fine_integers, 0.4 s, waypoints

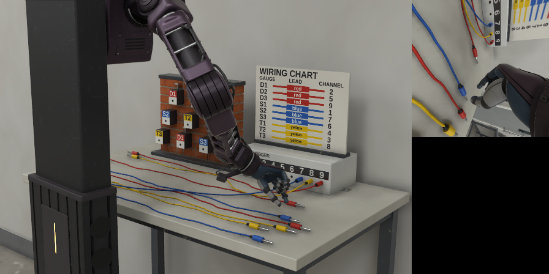R 288 -387 54, 7 -64 -76, 100 10 0, 11, tips 13 23 105, 13 56 106, 6 37 62, -8 34 55, -18 33 50. Base. Camera -913 -1335 561, 68 70 -22, 72 -70 0
28834,-38662,5399,17138,18891,-6235,1068,1265,2286,10463,1294,5574,10552,559,3653,6234,-822,3398,5532,-1792,3299,5002,0,0,0

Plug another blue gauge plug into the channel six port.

29129,-39715,1178,17366,18720,-6307,1101,1262,2292,10463,1290,5559,10551,557,3655,6154,-827,3374,5476,-1774,3297,5007,5,-2,0
